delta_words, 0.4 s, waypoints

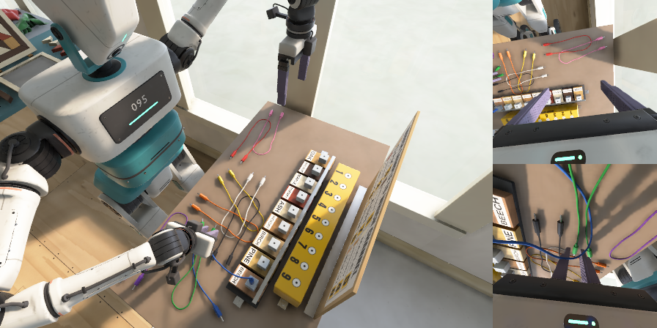R -146 759 304, 19 86 47, -92 0 39, 24. L 119 495 653, 0 100 0, 54 0 84, 128. Base. Camera 788, -3 80 60, 100 4 0

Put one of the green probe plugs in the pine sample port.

R down 13 tipaway 0 close 23
